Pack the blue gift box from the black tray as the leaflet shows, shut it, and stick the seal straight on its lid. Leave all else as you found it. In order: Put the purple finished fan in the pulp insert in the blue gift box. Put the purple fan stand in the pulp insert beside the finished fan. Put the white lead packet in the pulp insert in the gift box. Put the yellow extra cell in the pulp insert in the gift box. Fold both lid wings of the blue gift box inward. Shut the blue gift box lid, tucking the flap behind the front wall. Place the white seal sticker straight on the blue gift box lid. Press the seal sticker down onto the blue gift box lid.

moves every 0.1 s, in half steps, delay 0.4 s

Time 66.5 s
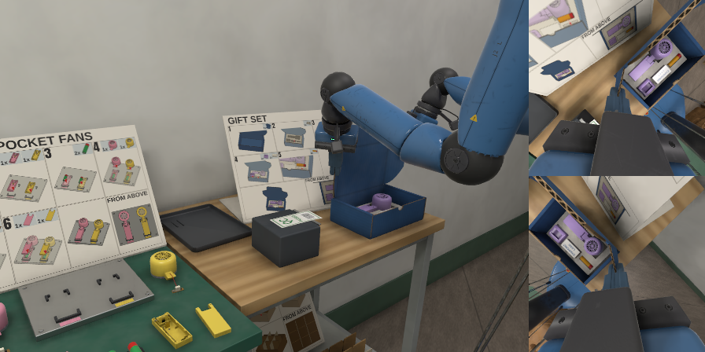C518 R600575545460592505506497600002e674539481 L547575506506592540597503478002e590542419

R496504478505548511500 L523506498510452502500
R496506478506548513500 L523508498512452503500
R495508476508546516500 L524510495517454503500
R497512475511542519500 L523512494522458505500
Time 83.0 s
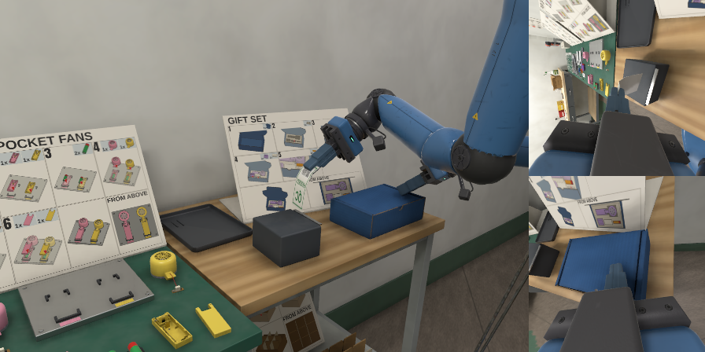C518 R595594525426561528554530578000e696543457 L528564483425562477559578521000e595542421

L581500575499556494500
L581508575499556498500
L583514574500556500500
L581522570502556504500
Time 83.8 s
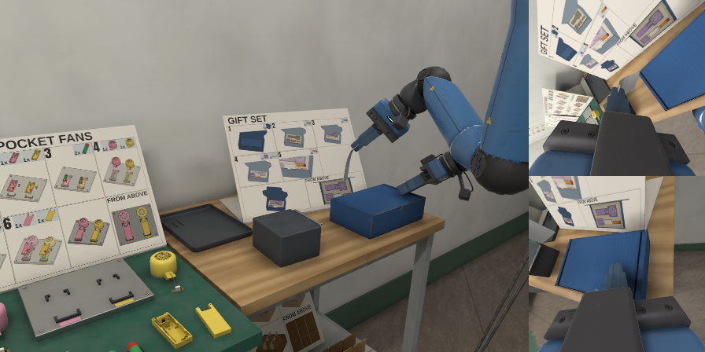C518 R595594525426561528554530578000e696543457 L562560512440571537563570466000e598543414

hold
hold
hold
hold
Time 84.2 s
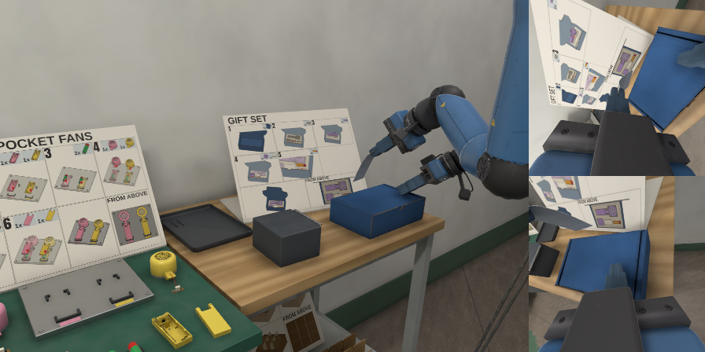C518 R595594525426561528554530578000e696543457 L575569522453565560540576449000e598543409

hold
hold
L495512509
L491520513
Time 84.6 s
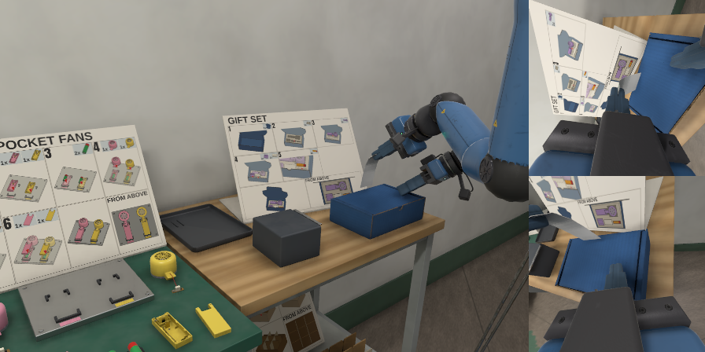C518 R595594525426561528554530578000e696543457 L576569523454564561538577449000e598543408

L489522514
L491522513
L494520507
L500518500
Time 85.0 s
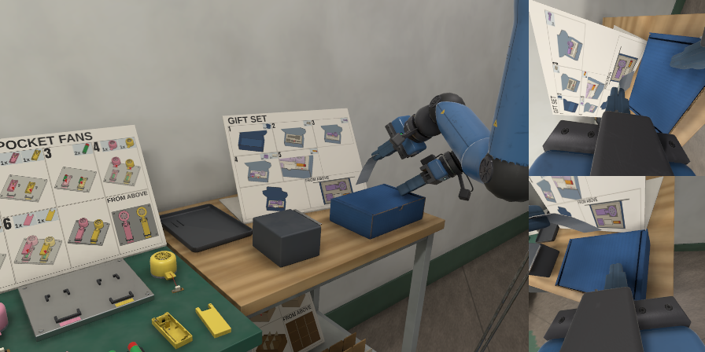C518 R595594525426561528554530578000e696543457 L575570523454564561538577449000e598543409

L509518487
L516518477
L520518476
L520520476
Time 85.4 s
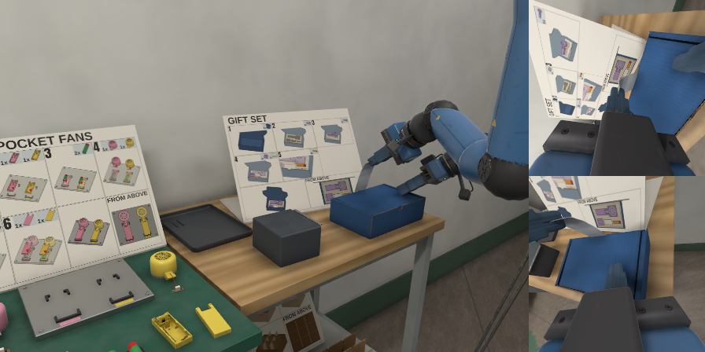C518 R595594525426561528554530578000e696543457 L574574525454564561538577449000e598543409

L518524476
L517528479
L516530482
L515532484
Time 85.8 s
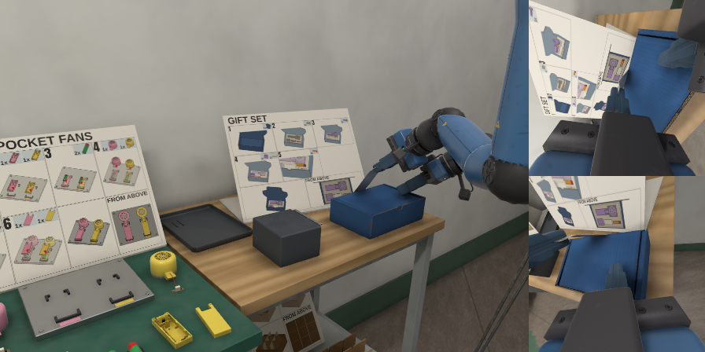C518 R595594525426561528554530578000e696543457 L578578519454564561538577449000e598543404

L511536486
L508538490
L506540493
L505538496500500500512
